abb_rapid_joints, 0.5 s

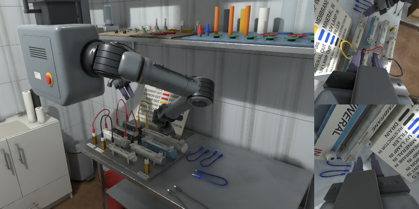R joints 64 37 -114 101 -2 -51 -29, 520 -104 977, 69 18 -71, 37 76 54, 27. L joints 51 55 -53 105 -72 5 48, 468 179 1143, 6 -59 -81, -99 -12 1, 36. Torso joints 625. Base. Camera -455 -900 1615, 69 64 -35, 67 -74 -3
T_ROB_R: MoveAbsJ [64.1,37.0,-113.8,101.3,-2.3,-50.5,-29.0], vmax, fine, tool0;
T_ROB_R: g_MoveTo 27.5;
T_ROB_L: MoveAbsJ [50.7,54.9,-53.1,105.5,-71.7,4.6,48.3], vmax, fine, tool0;
T_ROB_L: g_MoveTo 36.1;
Set_torso [625.5];
Set_base [0.0,0.0,0.0];

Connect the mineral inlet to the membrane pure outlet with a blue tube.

T_ROB_R: MoveAbsJ [74.1,31.8,-129.3,93.2,1.5,-59.4,-52.4], vmax, fine, tool0;
T_ROB_L: MoveAbsJ [56.0,42.4,-63.1,109.1,-69.7,4.2,50.2], vmax, fine, tool0;
